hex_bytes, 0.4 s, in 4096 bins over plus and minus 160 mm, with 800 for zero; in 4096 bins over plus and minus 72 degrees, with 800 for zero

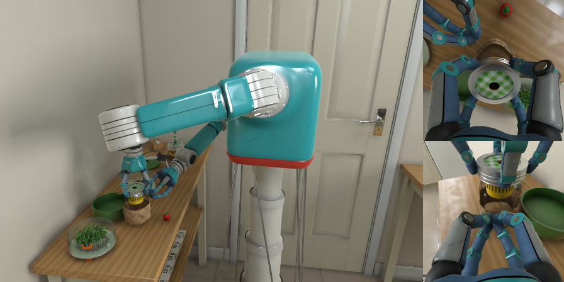R -214 573 1004, -51 34 -79, -47 66 59, 1, tips 0 -8 121, 6 0 120, 0 7 123, -8 0 124. L -258 521 953, -1 100 1, 88 1 -47, 68, tips 0 39 122, 37 0 123, 0 -42 123, -44 0 123. Base. Camera 1492, 0 35 94, 100 0 0

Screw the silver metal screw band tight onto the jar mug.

800800800800800800E4E8007D780783180081880084C8147BA80080C8008008008008008005CD8008AD80B8CF8008157FA73E80F73A80080B800800800
